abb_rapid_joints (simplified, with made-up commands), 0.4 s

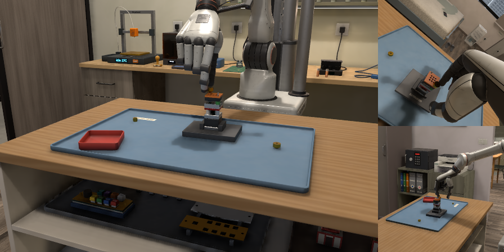R joints 6 2 110 7 40 -38, 631 -1 138, -1 1 -100, 98 17 -1, 28, tips 22 33 177, 20 102 178, 9 62 105, -14 57 94, -31 56 85. Torso joints 372. Base. Camera 1500 343 312, -87 -40 -30, -42 91 1
MoveAbsJ [6.0,1.9,109.7,7.4,39.6,-37.6], v10, fine, tool0;
g_MoveTo 27.6;
Set_thumb [21.6,32.8,176.6];
Set_index [20.3,101.9,178.2];
Set_middle [9.2,61.5,105.3];
Set_ring [-14.1,57.0,93.8];
Set_little [-30.6,55.7,84.9];
Set_torso [372.1];
Set_base [0.0,0.0,0.0];

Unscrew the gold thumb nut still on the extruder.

MoveAbsJ [4.1,3.9,107.8,7.1,37.2,-35.1], v80, fine, tool0;
Set_thumb [21.7,32.2,176.6];
Set_index [21.8,100.4,178.3];
Set_middle [9.1,61.5,105.4];
Set_ring [-13.7,56.8,94.3];
Set_little [-29.4,55.3,84.6];
Set_base [0.0,0.1,0.0];
